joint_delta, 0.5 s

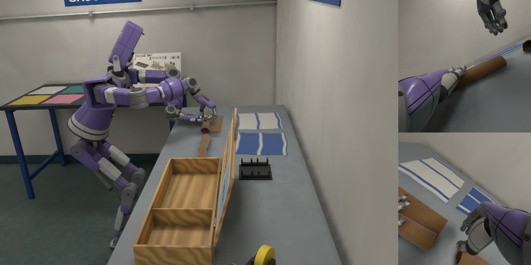R joints 125 42 -89 85 -109 72 -136, 641 -195 963, -11 0 -99, 99 1 -11, 22, tips 15 28 124, 21 65 126, 4 65 126, -13 66 121. L joints 119 14 -123 104 6 -80 130, 587 -26 831, 53 -13 -84, -85 -9 -52, 30, tips 55 -104 75, 27 -143 97, 4 -153 102, -18 -148 94. Torso joints 363. Base. Camera 844 -2065 1628, -13 92 -37, 99 11 -6

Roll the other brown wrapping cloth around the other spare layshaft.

R500499500498500500499499t500499500i500500500m500501499r500500500 L496499499496503507502501t499500500i500499500m500500500r500507507 B500500500
